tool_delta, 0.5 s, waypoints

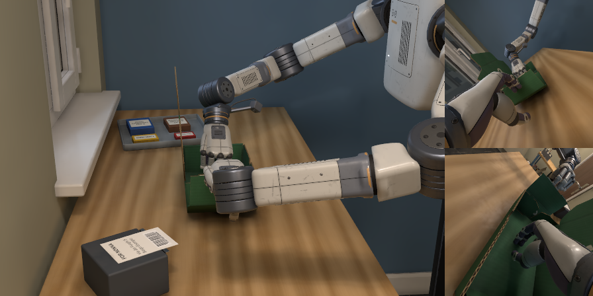R -5 562 1289, -7 100 -1, 10 -1 -100, 16, tips 15 33 123, 23 61 124, 6 65 125, -10 40 65, -21 39 59. L 17 492 1037, -5 85 53, 8 53 -84, 60, tips 15 -9 124, 23 -86 125, 6 -83 125, -10 -40 66, -21 -39 60. Base. Camera 579, 0 35 94, 100 0 0

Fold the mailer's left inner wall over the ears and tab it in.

R501498510501501500506t499496501i501504501m500500500r500500499l500500500 L498432548534500500461t502472496i499518498m500516497r500500497l501500497 B500500500
